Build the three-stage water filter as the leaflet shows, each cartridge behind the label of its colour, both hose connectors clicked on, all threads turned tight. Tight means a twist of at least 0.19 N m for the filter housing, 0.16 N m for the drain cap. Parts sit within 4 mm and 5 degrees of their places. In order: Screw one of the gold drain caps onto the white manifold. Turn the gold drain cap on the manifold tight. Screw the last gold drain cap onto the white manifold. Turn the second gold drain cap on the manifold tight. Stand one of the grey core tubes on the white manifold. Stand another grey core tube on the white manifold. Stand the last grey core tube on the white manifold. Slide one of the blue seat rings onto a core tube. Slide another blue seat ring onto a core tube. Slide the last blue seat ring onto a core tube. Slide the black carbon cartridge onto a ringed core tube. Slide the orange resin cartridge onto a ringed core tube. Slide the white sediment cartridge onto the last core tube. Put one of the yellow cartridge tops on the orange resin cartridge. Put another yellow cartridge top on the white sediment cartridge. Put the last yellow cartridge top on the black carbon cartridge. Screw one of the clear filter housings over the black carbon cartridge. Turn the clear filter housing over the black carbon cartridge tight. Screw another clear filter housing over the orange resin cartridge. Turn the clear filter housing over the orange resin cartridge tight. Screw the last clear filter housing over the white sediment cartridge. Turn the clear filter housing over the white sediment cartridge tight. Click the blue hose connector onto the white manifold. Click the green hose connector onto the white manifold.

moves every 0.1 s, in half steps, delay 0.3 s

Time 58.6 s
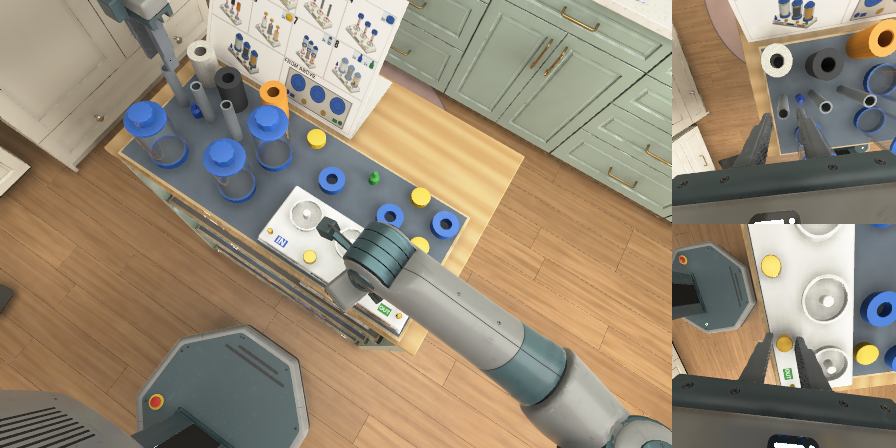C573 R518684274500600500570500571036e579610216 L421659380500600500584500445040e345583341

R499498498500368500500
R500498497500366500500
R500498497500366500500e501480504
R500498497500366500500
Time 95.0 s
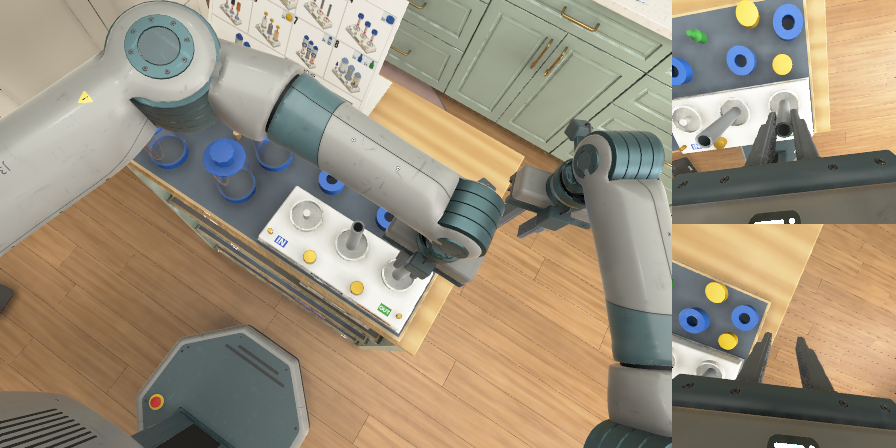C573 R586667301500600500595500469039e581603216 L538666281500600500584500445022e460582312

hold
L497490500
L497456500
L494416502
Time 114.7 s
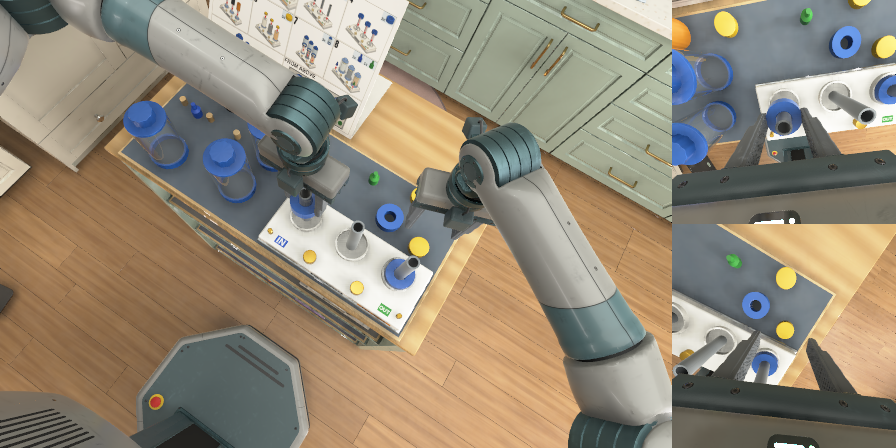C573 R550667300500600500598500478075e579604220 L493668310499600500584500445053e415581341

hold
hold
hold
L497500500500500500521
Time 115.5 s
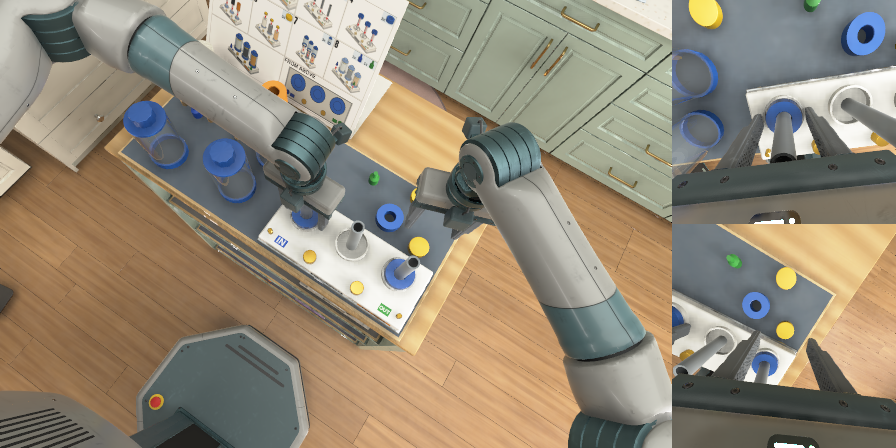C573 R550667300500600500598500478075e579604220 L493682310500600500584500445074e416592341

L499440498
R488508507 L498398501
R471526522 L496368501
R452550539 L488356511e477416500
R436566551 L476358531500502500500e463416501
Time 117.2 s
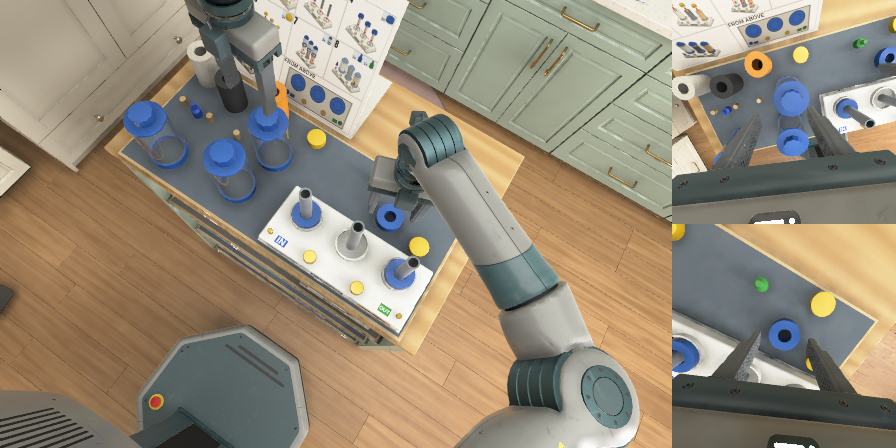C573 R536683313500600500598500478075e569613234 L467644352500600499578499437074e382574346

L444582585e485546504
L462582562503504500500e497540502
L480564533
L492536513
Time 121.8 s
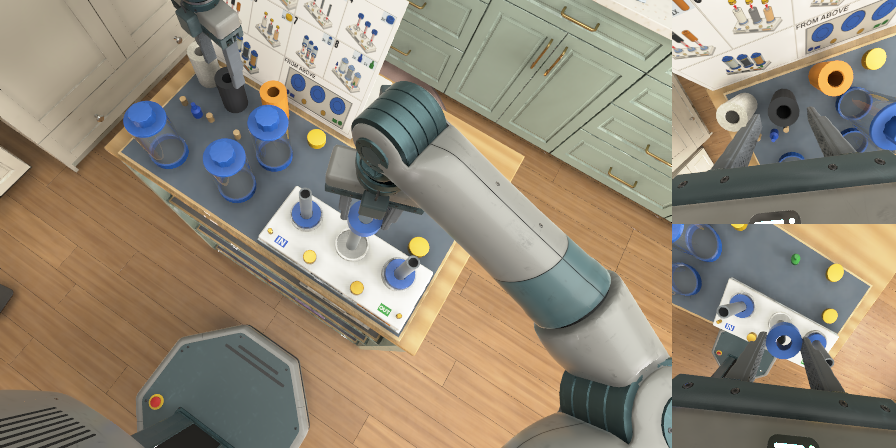C573 R517649297501600501597499477056e572592233 L449668381500600500573500432074e371589347

hold
R499504496
R500510497
R500518497
R499522498
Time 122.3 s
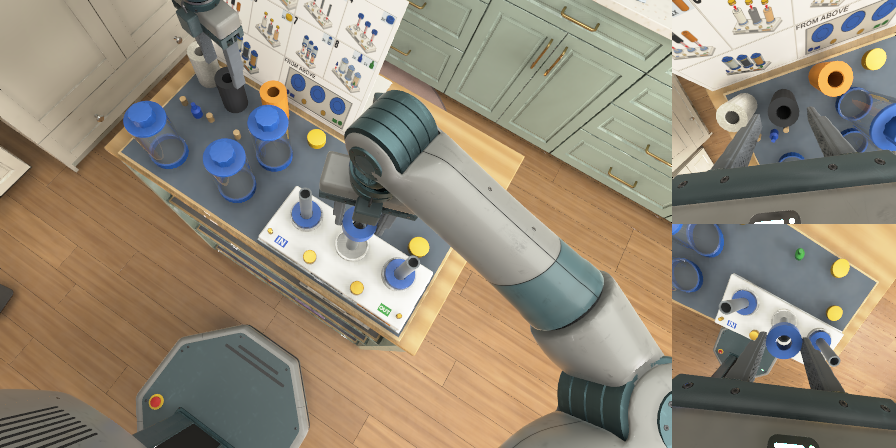C573 R515650296500600500597500477056e572593233 L449667381500600500573500432074e371589347

R499518498
hold
R500500497
hold
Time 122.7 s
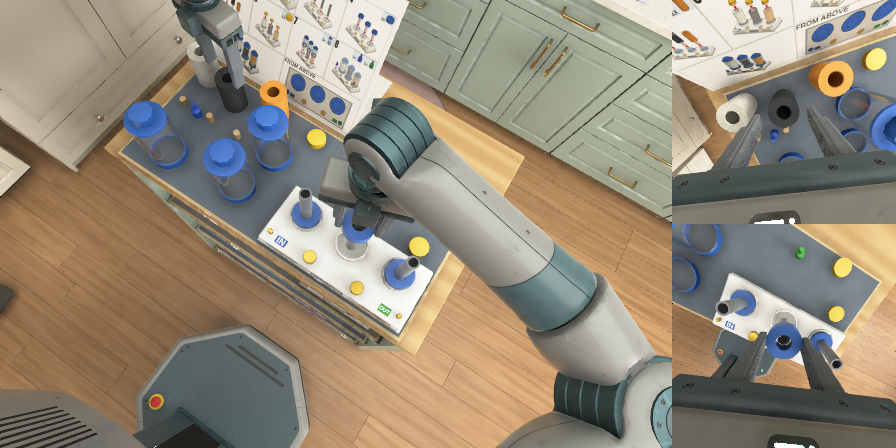C573 R515653296500600500597500477056e572595233 L449668381500600500573500432074e371589347

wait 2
R500538497 L500510497
R500580497 L500526500
R499618496 L500546500
R500624497 L502554499
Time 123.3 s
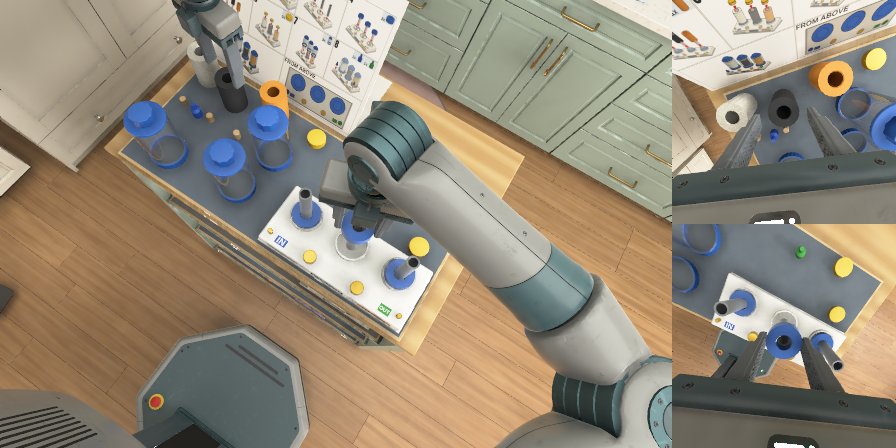C573 R515654296500600500597500477056e572596233 L449668381500600500573500432074e371589347

R500610497 L500554497e514522502
R499586496e495544496 L500546497e513520498
R499548496e496524498 L499528496
R499520496
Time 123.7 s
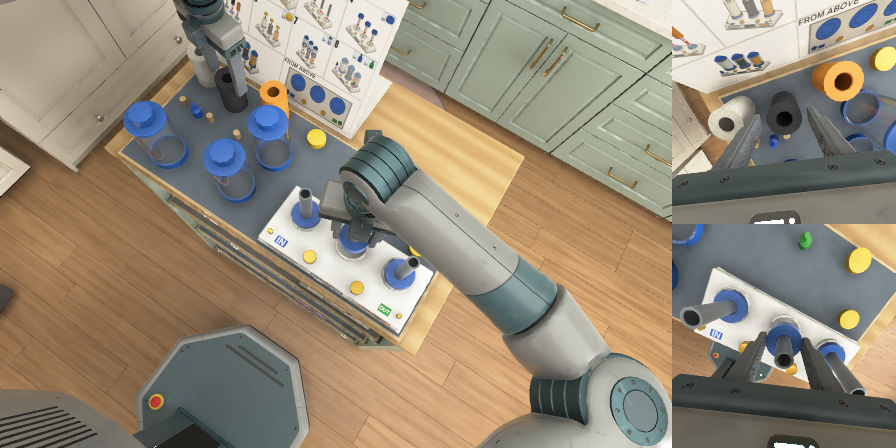C573 R515673296500600499597500477056e572606232 L449676382500600500573500432074e372593347

hold
hold
hold
R500500497500500500519 L500498500500500500460
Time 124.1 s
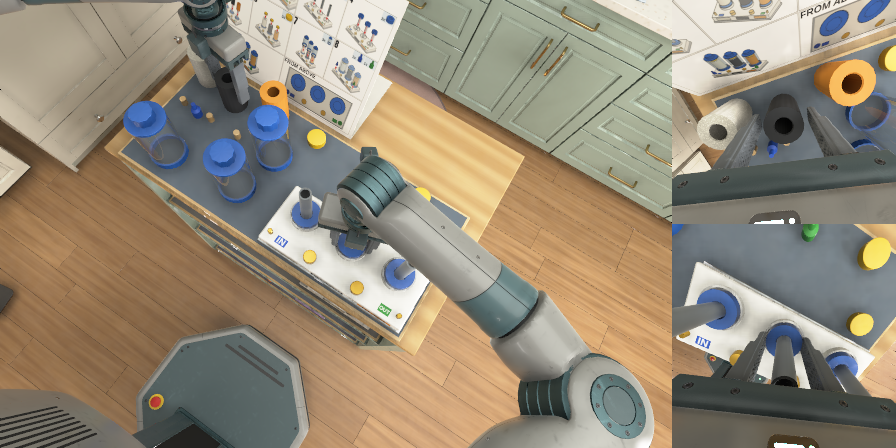C573 R515682296500600500597500477056e571612231 L449681381500600500573500432074e373595347

L500498497500500500460
L500496497500500500460
L500496497500500500490
R499490498 L500490497500500500490
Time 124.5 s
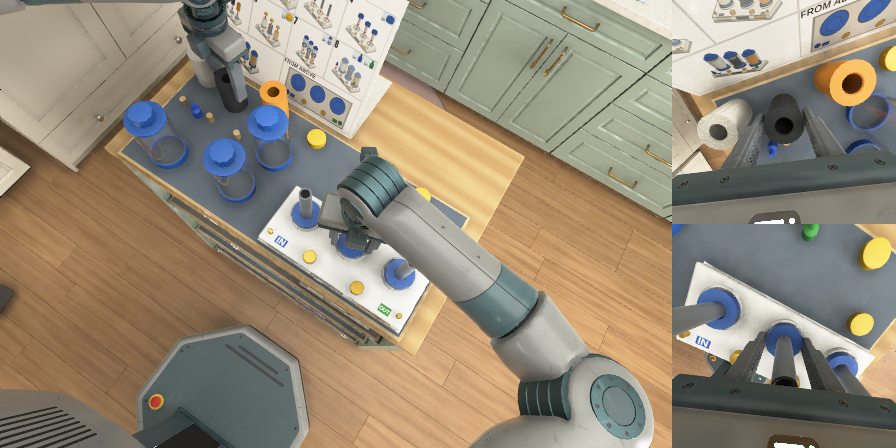C573 R515682295500600500597500477072e571612231 L449681381500600500573500432052e373595347

R499458498 L500456497500500500490
R499418498 L501414494
R500380497 L508374484
R502362496 L518356471e510432497
R515368493 L534354452e522428496
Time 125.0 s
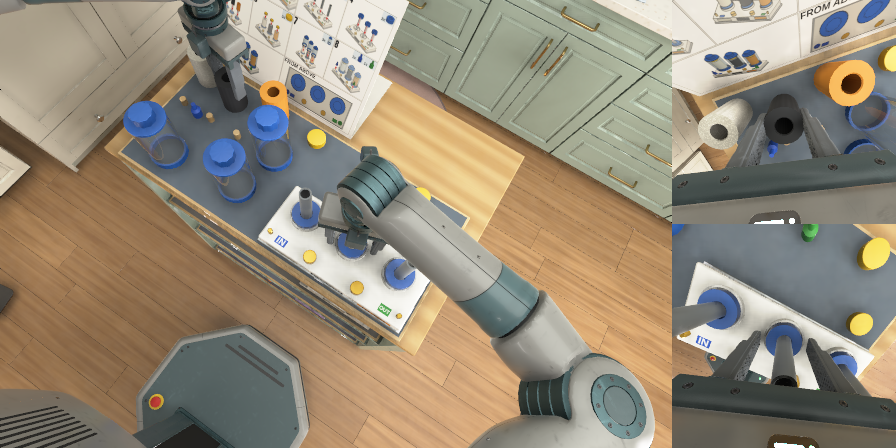C573 R515680296500600500597500477075e571611231 L449679381500600500573500432052e373594347

R534390492500504500500 L550362434e536430495
R573424487500508500500 L564380416e548436494
R611454484500512500500 L573396402
R638486480500514500500 L582412390
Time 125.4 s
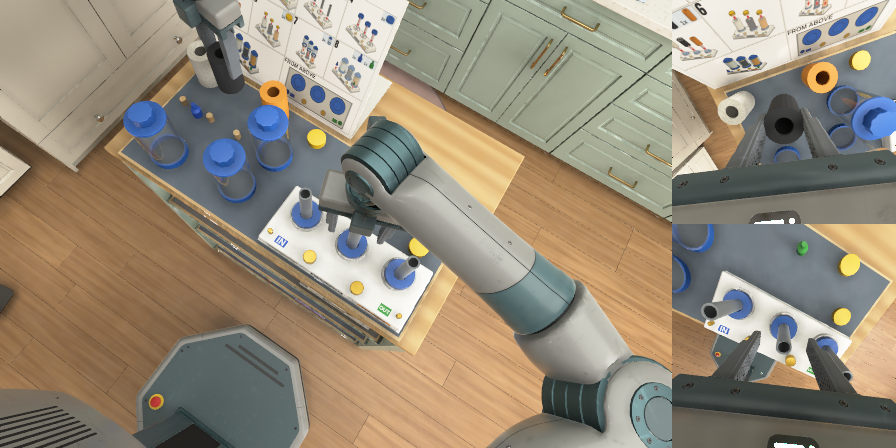C573 R516659296500600501597500477075e572599232 L452657378500600500573500432052e372583346

R647506479500514500500e538502421 L587424383
R649524477500514500500e531510429 L591440378
R648534480499514498500e526514432 L591454378
R647544481499516498500e521518441 L592464377
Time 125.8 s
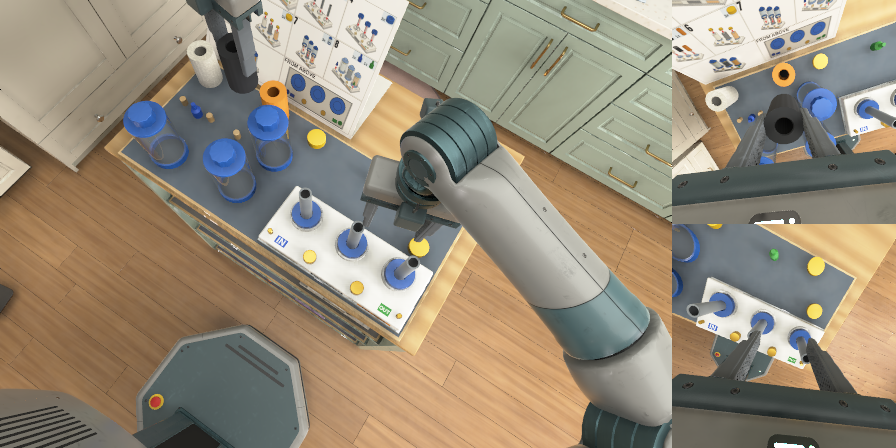C573 R532649294500600501596500471075e578594222 L464638362500600500573500432052e380573345

R644548481500516497500 L593472374
R641552481500514497500 L594484373e607478472
R635550483502514499500 L596492372e610482466
R615546486502512499500 L594502373e614488461
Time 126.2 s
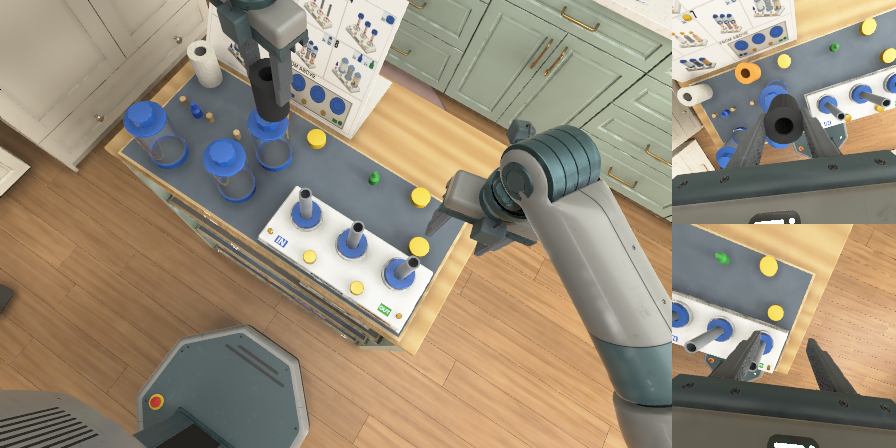C573 R558654291499600500593501463075e583596209 L480629341500600500573501432052e395566343

R590538487500510497500 L592512373e616500457
R552524493 L588526378e613510454
R522510496500502497500 L581540388e608520453
R503500500 L562552413e583528464
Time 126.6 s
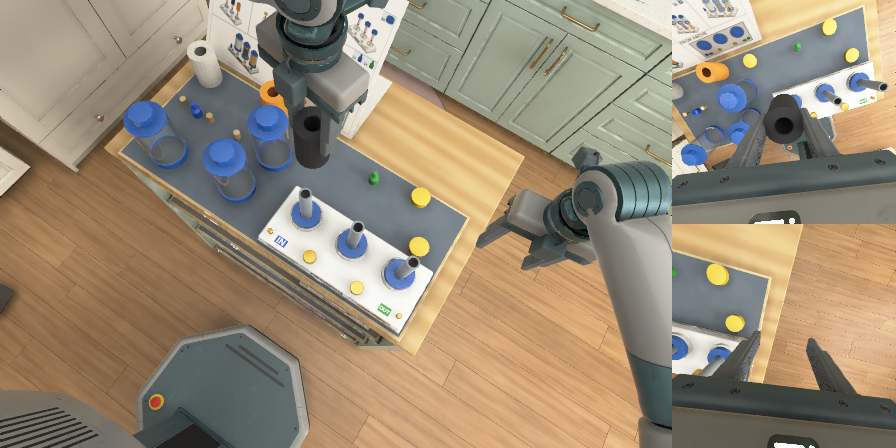C573 R583663287499600500589501455075e585599202 L498627319499600500573501432052e414561337

L541554441e557532476
L517540469
L504520489
hold
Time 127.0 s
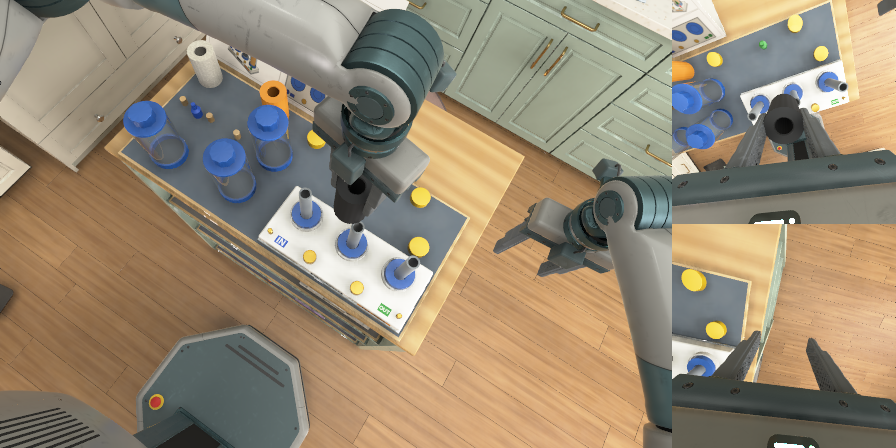C573 R590667286500600500588500453075e586601201 L513634299499600500573501432052e433563329

hold
hold
hold
hold
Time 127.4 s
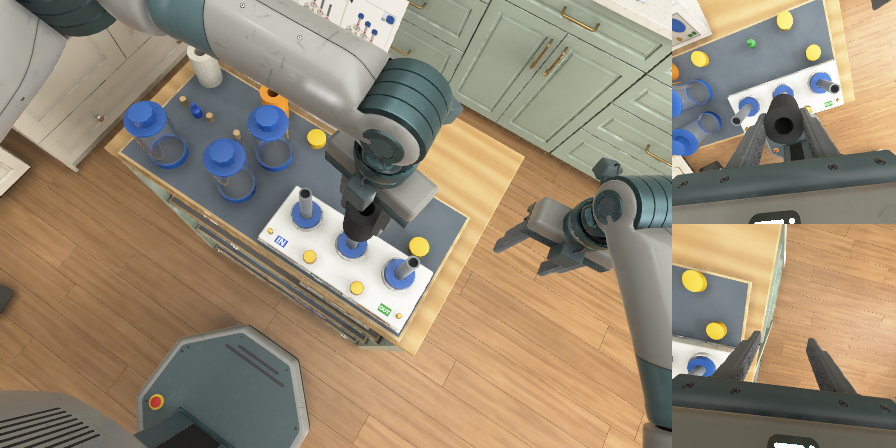C573 R590666287500600500588500453075e586601201 L515639295500600500573500432052e437566328

R494498499
R493496500 L494498502
hold
hold
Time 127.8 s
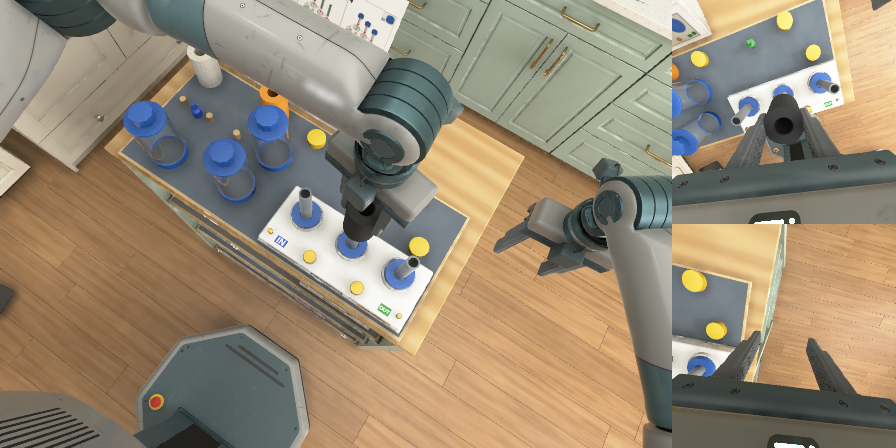C573 R590666286500600500588500453075e586601201 L516639295500600500573500432052e437566328

L494496499
hold
L496496498
L496500498
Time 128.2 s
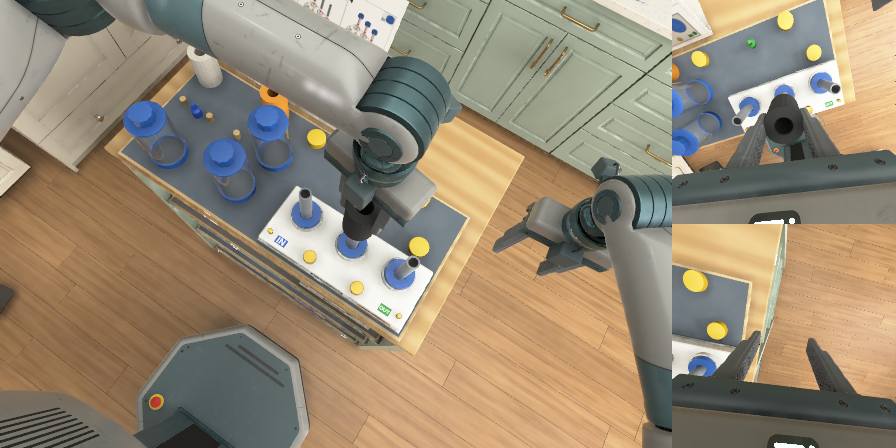C573 R589666287500600500588500453075e586601201 L515639296500600500573500432052e436566328

L496508498
L496516498
R497498500 L497524500
L497522500
hold
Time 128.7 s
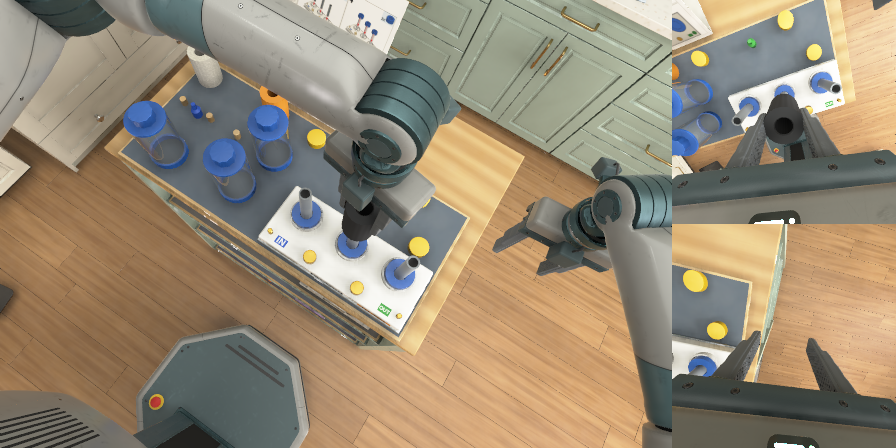C573 R589666287500600500588500453075e586601201 L515640296500600500573500432052e436566328

hold
L496498498
hold
hold
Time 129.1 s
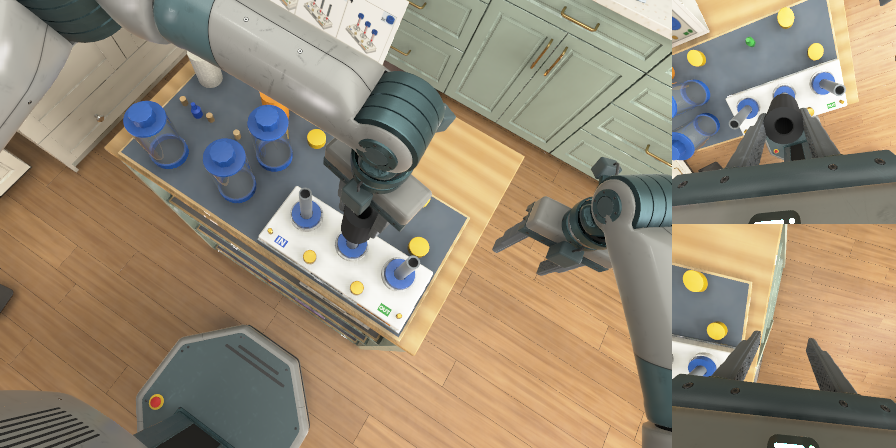C573 R590666287500600500588500453075e586601201 L515644296500600500573500432052e437569328

L497530500
L497564500
L497596500e512558506
L497600500e509558506
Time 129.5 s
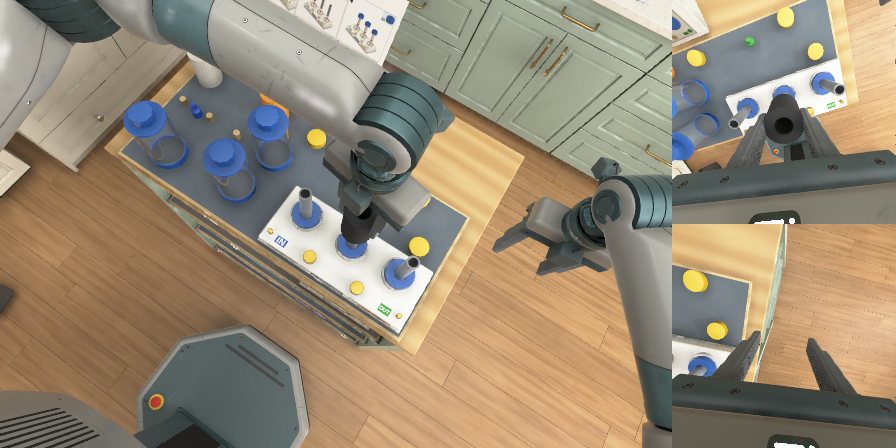C573 R589666287500600500588500453075e586601201 L515644296500600500573500432052e437569328

L497586500e508550504
L496564498
L496536498
hold
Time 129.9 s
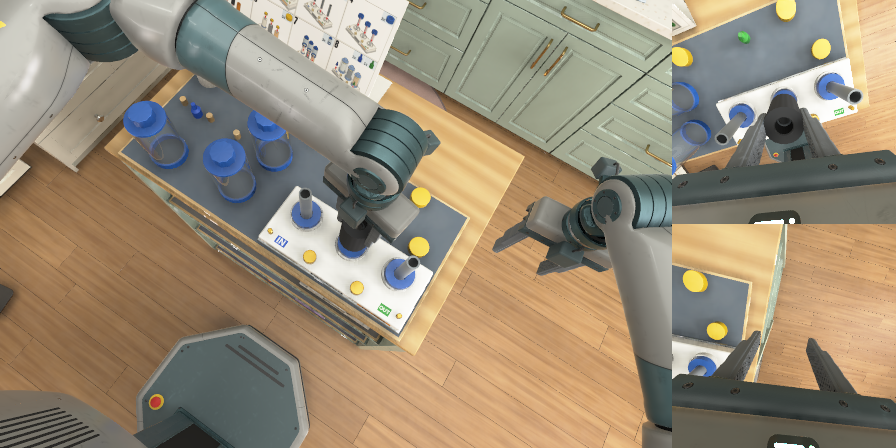C573 R590666287500600500588500453075e586601201 L515660296500600500573500432052e438577329

hold
L497498500
hold
L497498500500500500523
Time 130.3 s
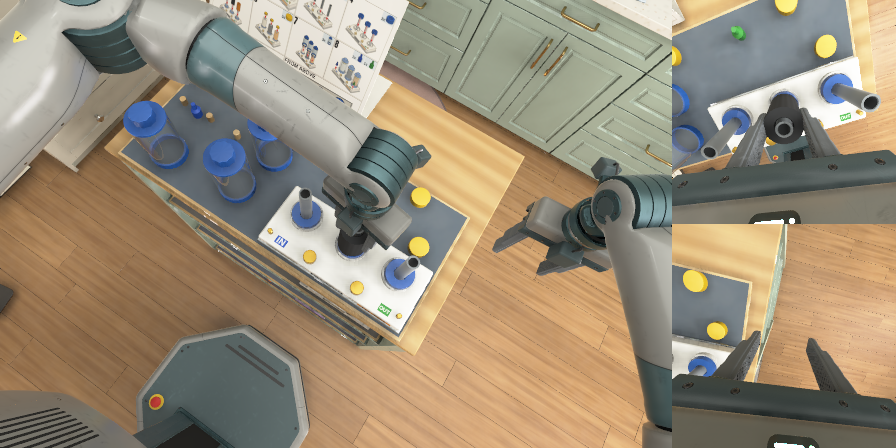C573 R589666287500600500588500453075e586600201 L515667296500600500573500432052e439582330

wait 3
L497492500
L497464500
L496432501
L492410509
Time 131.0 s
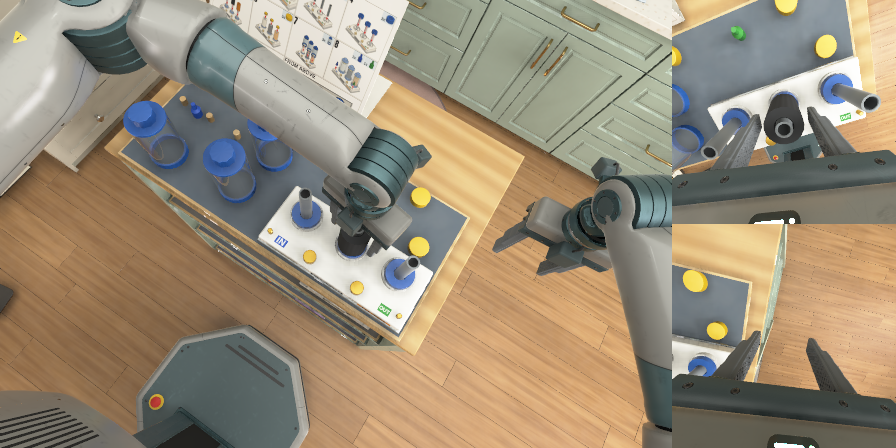C573 R590666287500600500588500453075e586600201 L515667296500600500573500432075e439582330

L483410521
L467422553e452460519
L450436586e435470530
L438456613e416482539
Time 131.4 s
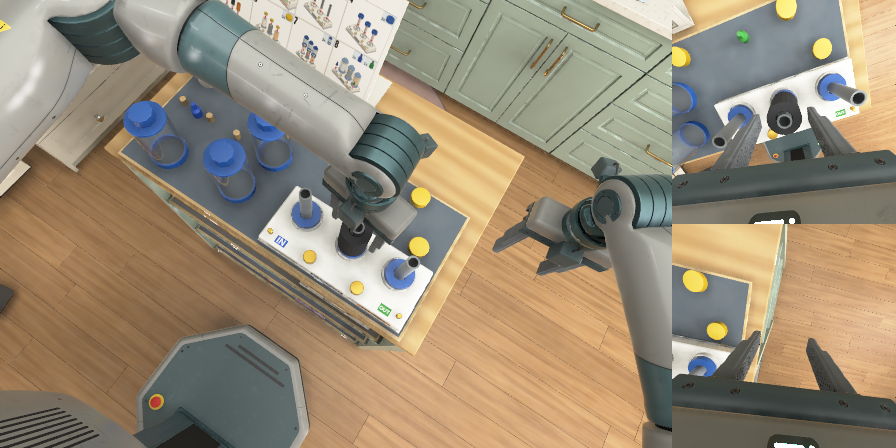C573 R590666287500600500588500453075e586600201 L515658296500600500573500432075e437577330

L430470623e412496539
L428486627e415506537
L428494627e417512533
L428502627e422516529
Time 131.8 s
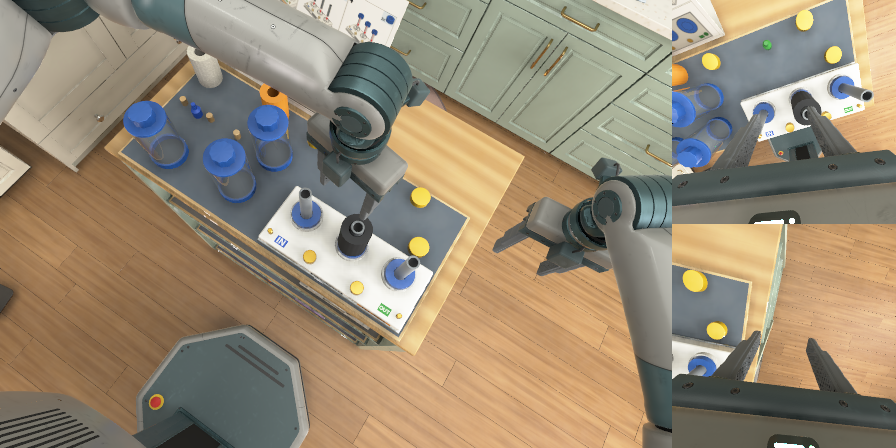C573 R590666287500600500588500453075e586600201 L508646309500600500573500432075e427571334

L427510626e427522526
L428518627e431528522
L430526626e441530518
L430536623e448530514
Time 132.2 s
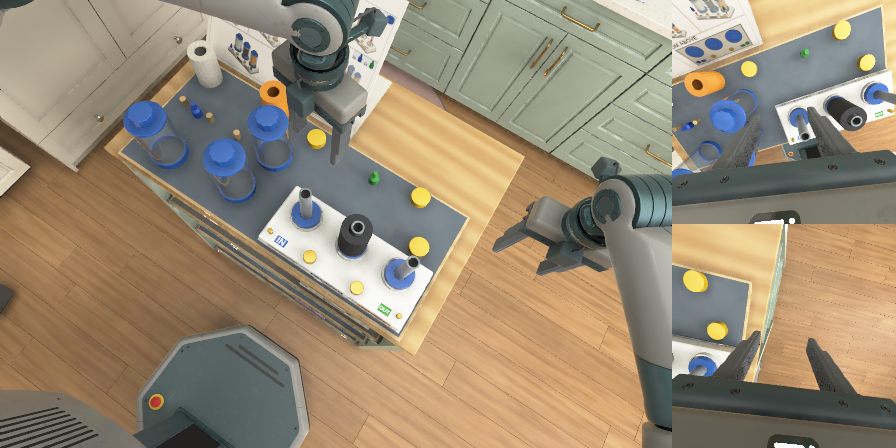C573 R589666287500600500588500453075e586600201 L496644331500600499573499432075e411572341

L432546619
L436562611
L444574598
L459580569
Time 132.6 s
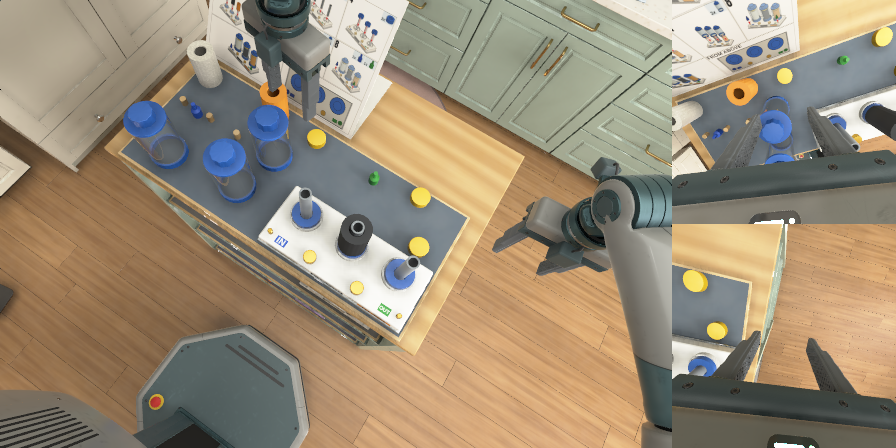C573 R589666287500600500588500453075e586601201 L484649354500600499573499432075e399576344

L474572542
L488548517
L495522504
hold
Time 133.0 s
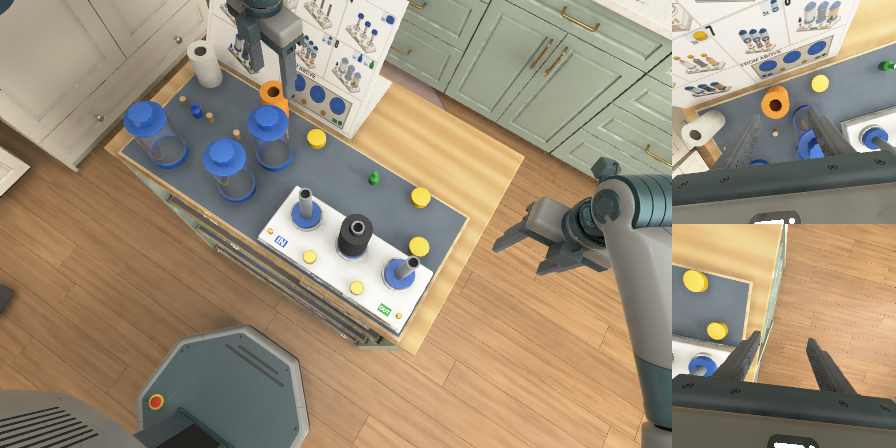C573 R589666287500600500588500453075e586601201 L474661372500600499573499432075e393584346

hold
hold
hold
hold
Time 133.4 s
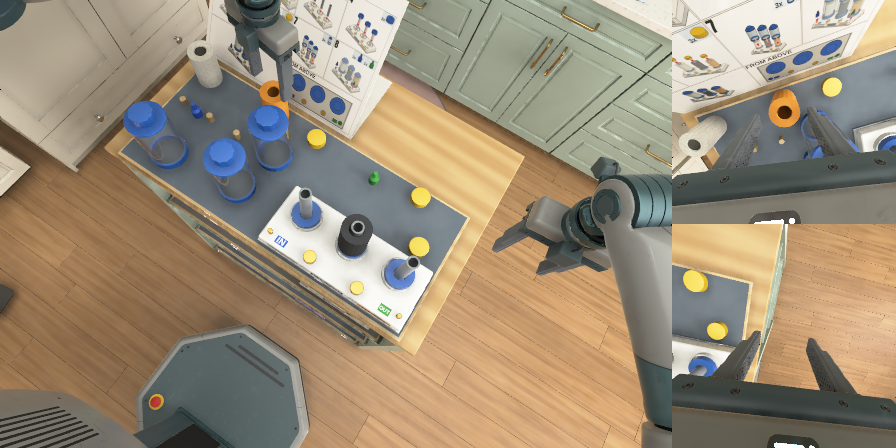C573 R589666287500600500588500453075e586601201 L473667374500600500573500432075e393588347

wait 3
L499512498
L499528498e509512498
L499548498
L499556498
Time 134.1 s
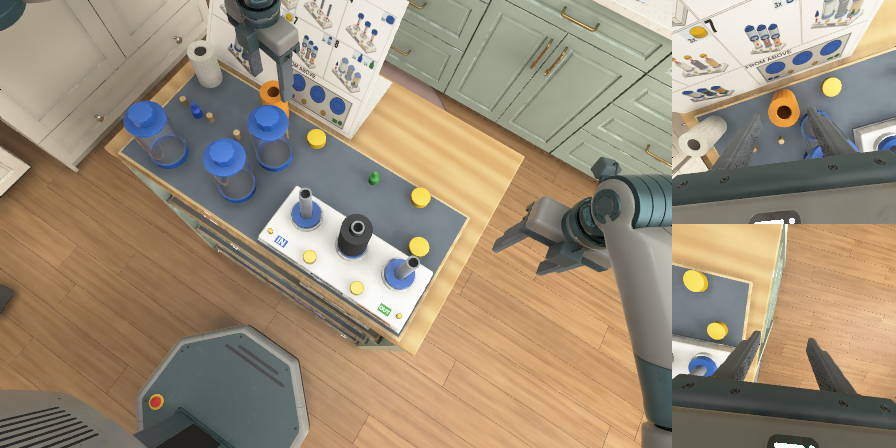C573 R589666287500600500588500453075e586601201 L473667374500600500573500432075e393588347

L499556498
L497546500
L496530498
hold
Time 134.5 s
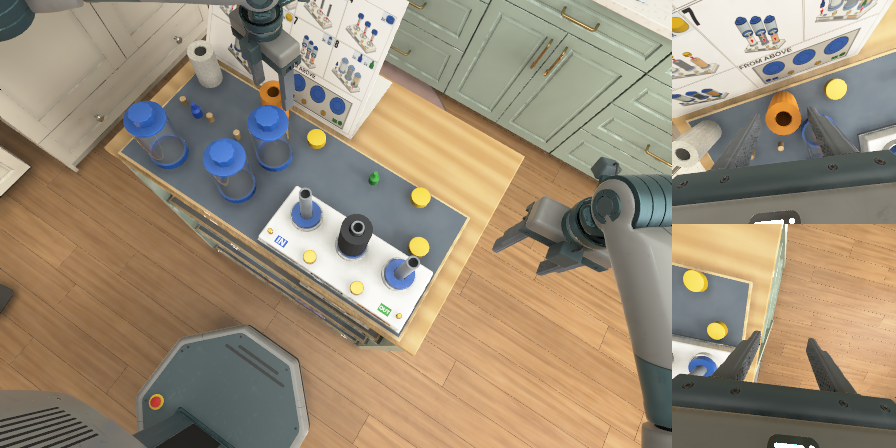C573 R589666287500600500588500453075e586601201 L473675374500600500573500432075e394591347

L498502497
hold
hold
L499498498500502500460
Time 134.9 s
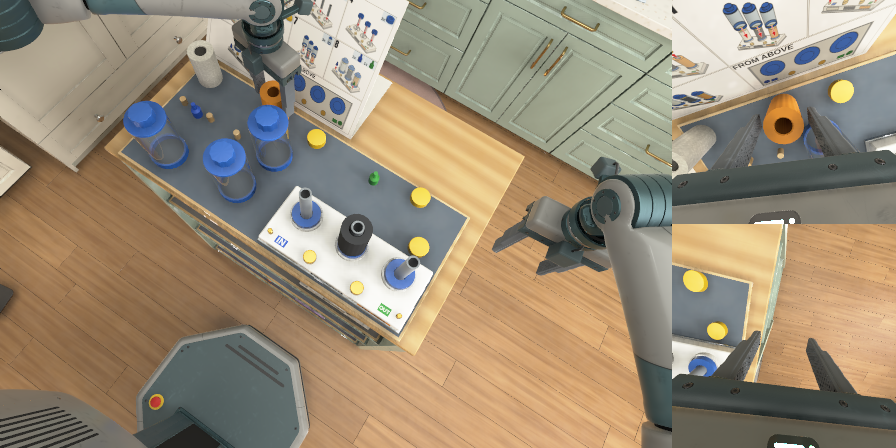C573 R589666287500600500588500453075e586601201 L473681374500600500573500432075e394595347

L497498500500502500460
L497498500500500500460
L499498498499500498490
L499476498502500499490
L499438498502500499490
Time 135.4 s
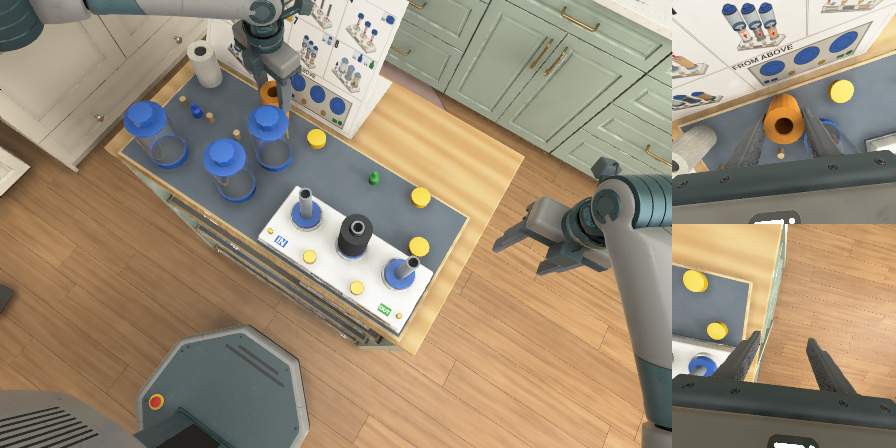C573 R589666287500600500588500453075e586601201 L473681374500600500573500431055e394595347

L499394498e496442498
L498362497
L505348486
L514346472
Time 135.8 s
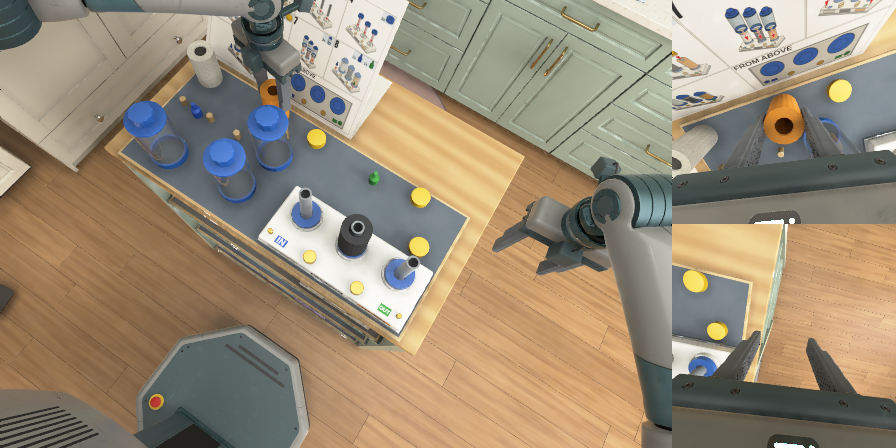C573 R589666287500600500588500453075e586601201 L474677374500600500573500431055e394593347

L531356451e529424485
L545370430
L559390410
L569410392
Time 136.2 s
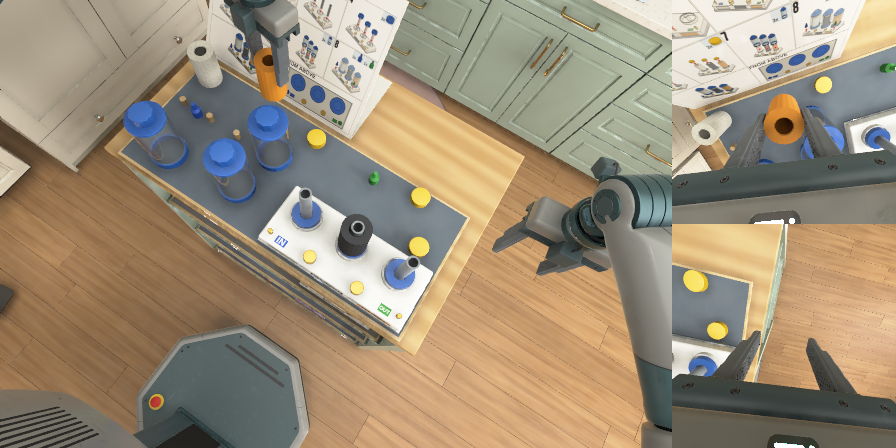C573 R589666287500600500588500453075e586601201 L474653372501600500573500431055e392580346

L577430383e573458474
L581446375e581464471
L584462373e586470467
L585474370e593478464
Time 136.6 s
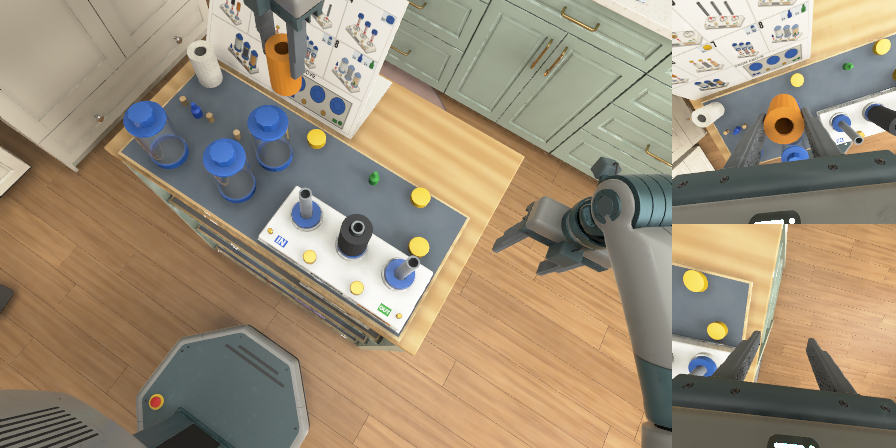C573 R589666287500600500588500453075e586601201 L484633358500600501573500431055e400568343

L586484372e595484460
L588494371e599490455
L585504370e601496451
L585510370e603504447
